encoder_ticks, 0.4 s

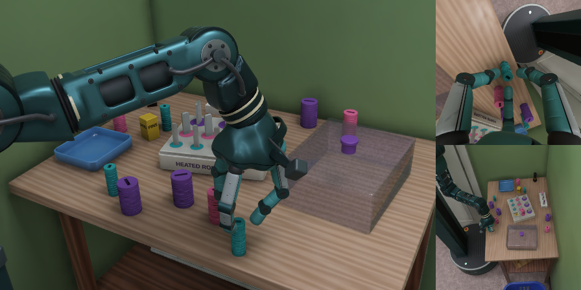R joints 38 -13 112 -13 -71 -160, 260 -168 871, -13 12 -98, -51 84 17, 35, tips 0 -26 153, 22 13 153, -23 13 152. Torso joints 812. Camera -260 -420 1309, 77 41 -49, 44 -89 -5
2482,1898,3318,1902,1241,233,35,0,-26,153,22,13,153,-23,13,152,812

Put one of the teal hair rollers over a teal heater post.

2483,1898,3279,1899,1281,243,29,0,-23,153,20,12,153,-21,12,152,812
